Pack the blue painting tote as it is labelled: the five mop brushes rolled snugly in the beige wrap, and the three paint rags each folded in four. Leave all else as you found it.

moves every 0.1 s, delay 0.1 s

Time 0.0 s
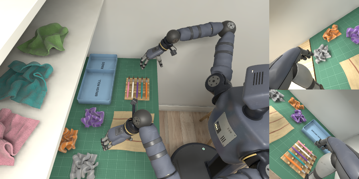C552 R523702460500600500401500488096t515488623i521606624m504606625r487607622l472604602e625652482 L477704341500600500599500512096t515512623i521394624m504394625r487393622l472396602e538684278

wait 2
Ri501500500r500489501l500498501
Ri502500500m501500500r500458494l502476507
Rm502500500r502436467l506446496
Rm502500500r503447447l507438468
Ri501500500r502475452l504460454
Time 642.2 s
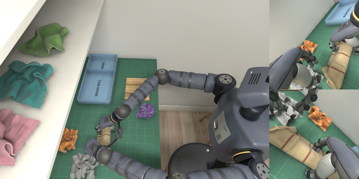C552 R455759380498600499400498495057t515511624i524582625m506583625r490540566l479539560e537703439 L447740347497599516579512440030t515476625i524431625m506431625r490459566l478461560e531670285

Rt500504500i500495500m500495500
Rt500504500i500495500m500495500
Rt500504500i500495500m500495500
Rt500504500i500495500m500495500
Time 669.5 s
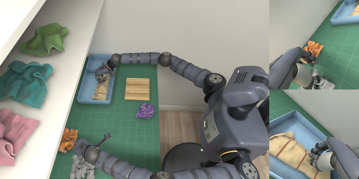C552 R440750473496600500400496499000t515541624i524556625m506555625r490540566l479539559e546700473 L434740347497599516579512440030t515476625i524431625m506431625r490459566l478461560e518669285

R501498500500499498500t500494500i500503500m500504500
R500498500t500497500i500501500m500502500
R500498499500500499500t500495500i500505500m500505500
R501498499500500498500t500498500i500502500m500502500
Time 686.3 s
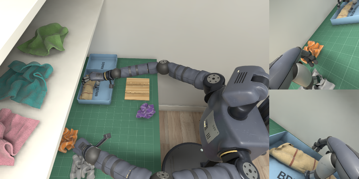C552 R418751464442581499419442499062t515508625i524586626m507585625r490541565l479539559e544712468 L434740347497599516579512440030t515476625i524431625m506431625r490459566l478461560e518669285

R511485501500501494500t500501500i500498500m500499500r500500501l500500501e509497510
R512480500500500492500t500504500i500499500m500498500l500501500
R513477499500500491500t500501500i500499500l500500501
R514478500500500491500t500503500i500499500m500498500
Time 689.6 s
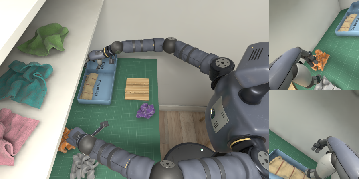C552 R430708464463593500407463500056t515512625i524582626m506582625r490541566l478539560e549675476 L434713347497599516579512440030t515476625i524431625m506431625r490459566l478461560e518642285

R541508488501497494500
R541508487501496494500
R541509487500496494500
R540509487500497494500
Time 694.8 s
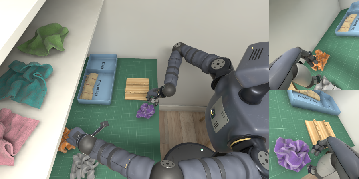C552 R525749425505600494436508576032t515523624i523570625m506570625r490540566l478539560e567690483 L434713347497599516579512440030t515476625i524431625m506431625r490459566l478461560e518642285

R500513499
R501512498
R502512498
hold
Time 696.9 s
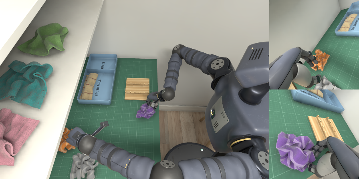C552 R526757424505600494435508576023t515528624i523567625m506566625r490540565l479539559e567693482 L434713347497599516579512440030t515476625i524431625m506431625r490459566l478461560e518642285

Rt500503500i500498500m500499500r500500499l500500499
Rt500499500i500499500r500500501l500500501
Rt500503499i500498499m500497499r500501500
R500499499t500501500i500497500m500497500r500500501
Rt500502500i500499500m500499500
Rt500505499i500498499m500498499r500500498l501500498
Rt500500501i500499500m500500501r499500500l501500500
Rt500501500m500499500
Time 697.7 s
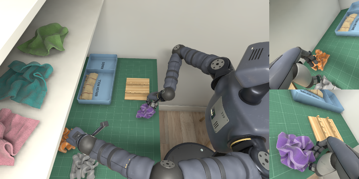C552 R526757424505600494435507576017t515532623i523564625m506563624r490540565l479539559e567693482 L434713347497599516579512440030t515476625i524431625m506431625r490459566l478461560e518642285

Rt500503499i500497500m500497499r500500499l500500499
Rt500501500i500501500m500499500r500500501l500500501
Ri500498501m500499501
Rt500500501i500500501m500500501r500500501l500500501
Rt500500501i500498500
Rt500503500i500498499m500497499
Rt500502500i500497500m500497500
Rt500503499i500497499m500498499
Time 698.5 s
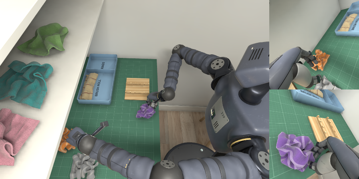C552 R526757424505600494435508576012t515534624i524561625m506561625r490540566l478539560e567693482 L434713347497599516579512440030t515476625i524431625m506431625r490459566l478461560e518642285

Rt500501500i500498500m500499500
Rt500503499
Rt500501501i500498501m500498501
Rt500501500i500499500m500499500
R500499500t500505499i500497499m500497499r500500498l501500498
Rt500501500m500499500r501500500l501500500
Rt500505498i500497499m500497499r500500499l500500499
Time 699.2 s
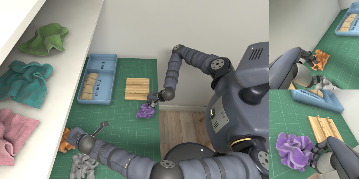C552 R526757424505600494435508576003t515539624i524557625m506557625r490540565l479539559e567693482 L434713347497599516579512440030t515476625i524431625m506431625r490459566l478461560e518642285

Rt500499500i500501500m500501500r500500501l500500501
Rt500504499i500499500m500498499r499500499l500500499
Rt500507498i499497499m500497499r500500497l501500497
hold
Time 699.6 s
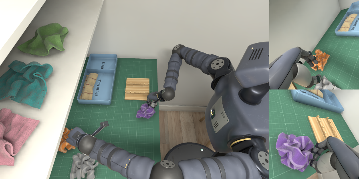C552 R526757424505600494435508576001t516540623i524556625m506556624r490540565l479539559e567693482 L434713347497599516579512440030t515476625i524431625m506431625r490459566l478461560e518642285

Rr500500497
Rr500500497l501501498
Rl500501498
Rr500500497l500500498
Rr500501497l500500498
Rl500501498
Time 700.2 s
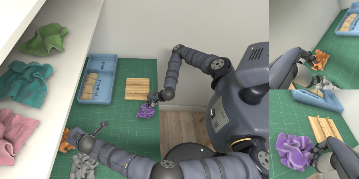C552 R526757424505600494435508576000t515540623i523555624m506556625r490540560l479540554e567693482 L434713347497599516579512440030t515476625i524431625m506431625r490459566l478461560e518642285

Rr500501498l500501498
Rr500501498
Rl500501499
Rr499501499l500501499
Rr499501499
hold
Rr500501499
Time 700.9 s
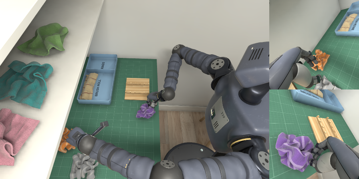C552 R526757424505600494435508576000t515540623i523555624m506556625r490542556l478542551e567693482 L434713347497599516579512440030t515476625i524431625m506431625r490459566l478461560e518642285

hold
R501499500
R500495499
R500492498
R499490498
R499490498
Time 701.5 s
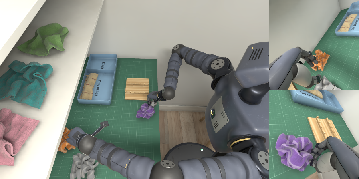C552 R526754424505600494435508576000t515540623i523555624m506556625r490543556l478542551e567693482 L434713347497599516579512440030t515476625i524431625m506431625r490459566l478461560e518642285

R500490498
R499489498500499500500
R497485496502496502500
R495482494503492503500
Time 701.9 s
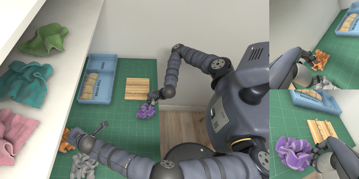C552 R525749423505600495435507575000t515540623i523555624m506556625r490543556l478542551e566691482 L434713347497599516579512440030t515476625i524431625m506431625r490459566l478461560e518642285

R494480492503490504500e491491498
R494480492504490504500
R494480492504490504500
R494480493503490504500
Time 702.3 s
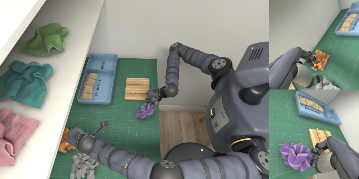C552 R522741420499600500424499565000t515540623i523555624m506556625r490543556l478542551e562689481 L434713347497599516579512440030t515476625i524431625m506431625r490459566l478461560e518642285

R494480493503490504500
R495482493503491504500
R497488495502495503500
hold
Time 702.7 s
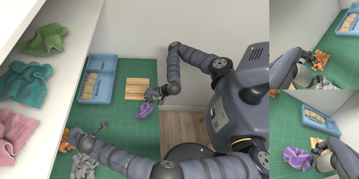C552 R520733417493600504416492554000t515540623i523555624m506556625r490543556l478542551e560686481 L434713347497599516579512440030t515476625i524431625m506431625r490459566l478461560e518642285

hold
hold
R493493497498494500500 L507500499503499499500i500499500m500499500
R487485493496489501500 L514501498505499497500t500501500i500498500m500498500
R485482491496487502500 L517501497506498497500
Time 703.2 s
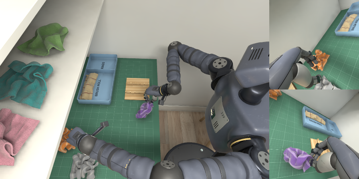C552 R518731416492600503414492551000t515540623i523555624m506556625r490543556l478542551e560685481 L435713347497598518579513440030t515476625i524431625m506431625r490459566l478461560e519642284

R485483491496487502500 L517501498506498497500
R484483492496487502500 L516501498506498497500t500501500i500499500
R484483492495487502500 L516502498506499497500t500501500i500499500m500499500
R484483492495487502500 L516502498507499497500
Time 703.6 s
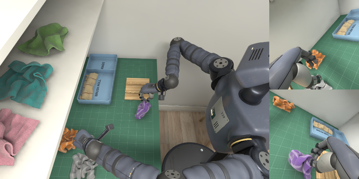C552 R511724412490599496406492534000t515540623i523555624m506556625r490543556l478542551e563680484 L443713347501597526581514444033t515477625i524429625m506429625r490459566l478461560e521640277

R484482492496487502500 L516501498507498497500t500501500i500499500
R486479491497489504500e503489504 L515501499507498496500
R487478492497491506500e502491502 L514502500508497496500t500501500m500499500
R488477492498492507500e501492502 L514503501508497496500
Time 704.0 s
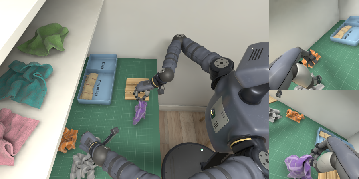C552 R504716408488599488402490516000t515540623i523555624m506556625r490543556l478542551e565675486 L450714346505593536584516448034t515478625i524428625m506428625r490459566l478461560e523640270

R488477492498492508500 L514504501508497496500t500501500
R488477492498493508500 L514503500508497496500e505506487
R488478492498493507500 L513503500509497496500t500501500i500499500e505507487
R488477492498492507500 L513502500509497496500e505508487
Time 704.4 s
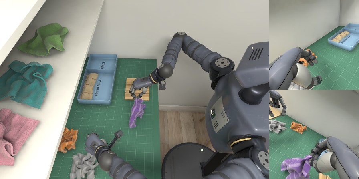C552 R499706405479596483402479505000t516540623i523555624m506556625r490543556l478542551e565673486 L456715347508588547587517454036t515479625i524428625m506427625r490459566l478461560e525643264

R488477492498492507500 L513503500508497496500m500499500e506508486
R489478492499492507500 L514504500508497496500
R489477492499493507500 L515503501509497496500t500501500
R490476492498494508500 L518504502510497496500
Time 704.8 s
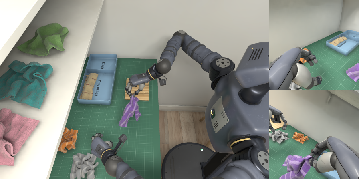C552 R493696401471593478405470494000t516540623i523555624m506556625r490543556l478542551e564671486 L462716348510581558590517460037t515479625i524427625m506427625r490459566l478461560e528647258

R491475493497495508500 L521505503511497497500i500499500
R492475494496495509500 L523506503512497497500
R493475494497495509500 L524506503512497496500m500499500
R493475494497495508500 L524506504512497496500
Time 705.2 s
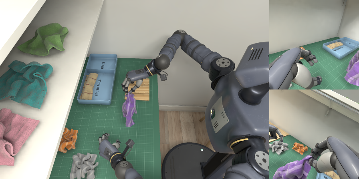C552 R489685398462588472410458488000t516540623i523555624m506556625r490543556l478542551e564670486 L470718349511569571593518467038t515480625i524426625m506427625r490459566l478461560e532658249

R492475494497495508500 L524506504512497496500t500501500
R492475494497495509500e499493499 L523506503512496496500
R493477494497496508500e499494500 L521505503512496496500
R496486497498498505500e500498501 L514503502508498498500
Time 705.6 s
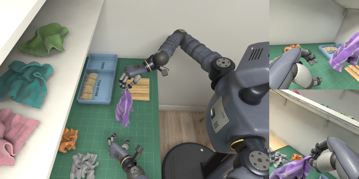C552 R485674395454582465417446483000t516540623i523555624m506556625r490543556l478542551e563668486 L481720351511555583595517476039t515480624i524426625m506426625r490459566l478461560e539673242

R498495499e500502501
hold
hold
hold
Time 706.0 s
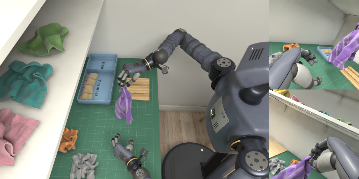C552 R484670394451579463420442482000t516540623i523555624m506556625r490543556l478542551e563667486 L484720352510549586596517479040t515481624i524426625m506426625r490459566l478461560e543680240

hold
hold
R501500500
L500500500
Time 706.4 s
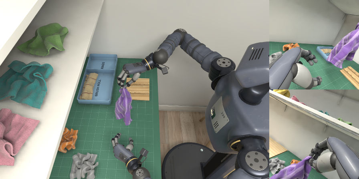C552 R484670394451579463420442482000t516540623i523555624m506556625r490543556l478542551e563667486 L484720352511549586596517478040t515481624i524426625m506426625r490459566l478461560e543681240

hold
hold
hold
hold
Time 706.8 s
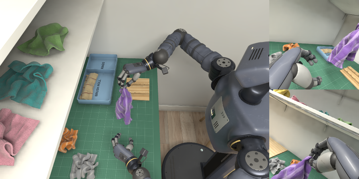C552 R484670394451579463420442483000t516540623i523555624m506556625r490543556l478542551e563667486 L484720352511549586596517478040t515481624i524426625m506426625r490459566l478461560e543681240

hold
hold
hold
hold
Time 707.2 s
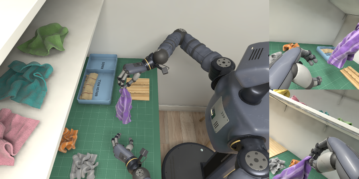C552 R484670394451579463420442483000t516540623i523555624m506556625r490543556l478542551e563667486 L484720352511549586596517478040t515481624i524426625m506426625r490459566l478461560e543681240

hold
hold
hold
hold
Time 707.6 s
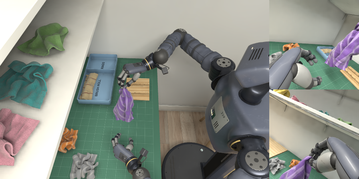C552 R484670394451579463420442483000t516540623i523555624m506556625r490543556l478542551e563667486 L484720352511549586596517478040t515481624i524426625m506426625r490459566l478461560e543681240

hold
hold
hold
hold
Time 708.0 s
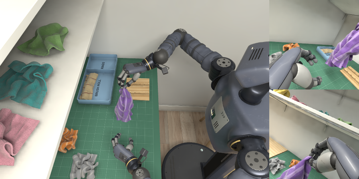C552 R484670394451579463420442483000t516540623i523555624m506556625r490543556l478542551e563667486 L484720352511549586596517478040t515481624i524426625m506426625r490459566l478461560e543681240

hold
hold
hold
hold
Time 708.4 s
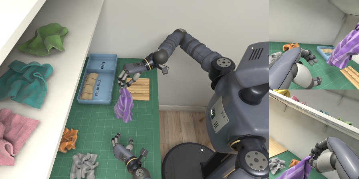C552 R484670394451579463420442483000t516540623i523555624m506556625r490543556l478542551e563667486 L484720352511549586596517478040t515481624i524426625m506426625r490459566l478461560e543681240

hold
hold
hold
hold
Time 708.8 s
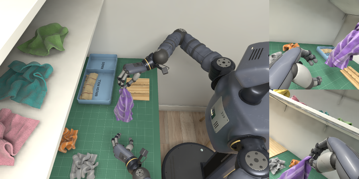C552 R484670394451579463420442483000t516540623i523555624m506556625r490543556l478542551e563667486 L484720352511549586596517478040t515481624i524426625m506426625r490459566l478461560e543681240

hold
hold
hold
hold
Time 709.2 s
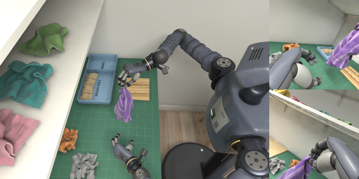C552 R484670394451579463420442483000t516540623i523555624m506556625r490543556l478542551e563667486 L484720352511549586596517478040t515481624i524426625m506426625r490459566l478461560e543681240

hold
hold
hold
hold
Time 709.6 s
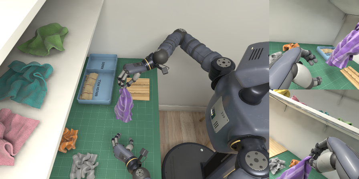C552 R484670394451579463420442483000t516540623i523555624m506556625r490543556l478542551e563667486 L484720352511549586596517478040t515481624i524426625m506426625r490459566l478461560e543681240

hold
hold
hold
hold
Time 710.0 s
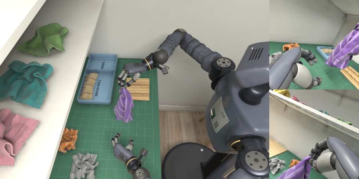C552 R484670394451579463420442483000t516540623i523555624m506556625r490543556l478542551e563667486 L484720352511549586596517478040t515481624i524426625m506426625r490459566l478461560e543681240

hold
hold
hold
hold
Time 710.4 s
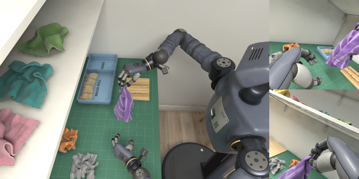C552 R484670394451579463420442483000t516540623i523555624m506556625r490543556l478542551e563667486 L484720352511549586596517478040t515481624i524426625m506426625r490459566l478461560e543681240

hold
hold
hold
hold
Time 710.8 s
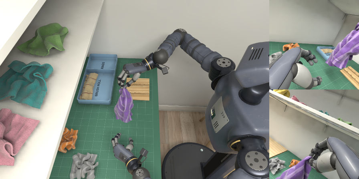C552 R484670394451579463420442483000t516540623i523555624m506556625r490543556l478542551e563667486 L484720352511549586596517478040t515481624i524426625m506426625r490459566l478461560e543681240

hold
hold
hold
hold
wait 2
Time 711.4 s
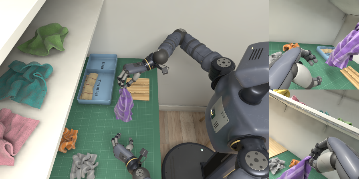C552 R484670394451579463420442483000t516540623i523555624m506556625r490543556l478542551e563667486 L484720352511549586596517478040t515481624i524426625m506426625r490459566l478461560e543681240

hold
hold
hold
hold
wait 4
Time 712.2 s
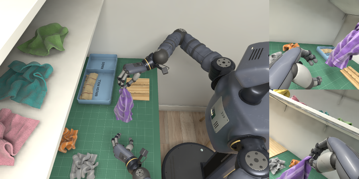C552 R484670394451579463420442483000t516540623i523555624m506556625r490543556l478542551e563667486 L484720352511549586596517478040t515481624i524426625m506426625r490459566l478461560e543681240

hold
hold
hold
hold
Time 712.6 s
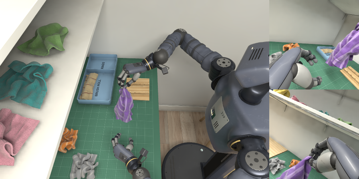C552 R484670394451579463420442483000t516540623i523555624m506556625r490543556l478542551e563667486 L484720352511549586596517478040t515481624i524426625m506426625r490459566l478461560e543681240

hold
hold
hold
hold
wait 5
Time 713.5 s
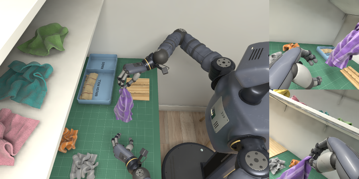C552 R484670394451579463420442483000t516540623i523555624m506556625r490543556l478542551e563667486 L484720352511549586596517478040t515481624i524426625m506426625r490459566l478461560e543681240

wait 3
R500500500500495500500 L501501501500500499500
R500500501500490500500 L502502503501500499500t500499500m500501500
R499500501500488500500 L502503504501500498500
R499499501500488500500 L502503504501500498500i500501500
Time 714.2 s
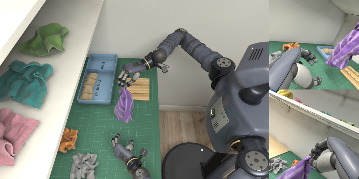C552 R484670394454579460422443477000t516540623i523555624m506556625r490543556l478542551e565667487 L484721352511548587596517478039t515481624i524426625m506426625r490459566l478461560e543681240

R499499501500488500500 L501502503502500499500
R500500501500488500500 L502503503502500498500
R500500501500489500500 L502503503
R499500501500489500500 L502503504501501498500m500501500
